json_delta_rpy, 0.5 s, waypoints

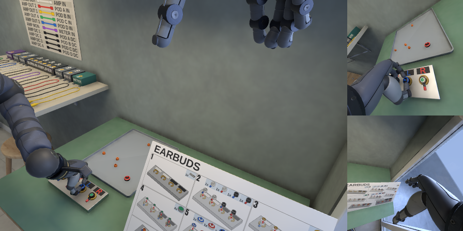R 480 -100 582, 0 0 -100, 100 0 0, 96, tips 15 -12 123, 21 106 124, 4 106 125, -13 107 122, -28 104 102. L 289 292 27, 0 0 -100, -50 -87 0, 7, tips 18 -31 107, 18 -62 108, 6 -44 65, -10 -42 58, -22 -41 52. Base. Camera 350 -301 618, 34 80 -49, 93 -37 6

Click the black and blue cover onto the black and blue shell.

{"right": {"position": {"x": -0.1, "y": 0.1, "z": -0.8}}, "left": {"position": {"x": 0.0, "y": 0.0, "z": -6.0}, "rotation": {"roll": 0.1, "pitch": 0.0, "yaw": 0.2}, "grip": 0.00, "thumb": {"thumb_x": 0.9, "thumb_y": -11.9, "thumb_z": -5.8}, "index": {"index_x": 2.4, "index_y": 12.2, "index_z": -6.1}, "middle": {"middle_x": 0.0, "middle_y": -1.1, "middle_z": -2.0}, "ring": {"ring_x": 0.0, "ring_y": -1.1, "ring_z": -1.6}, "little": {"little_x": 0.2, "little_y": -0.5, "little_z": -0.6}}, "base": {"forward": 0.2, "left": 0.1, "turn_left": 0.0}}
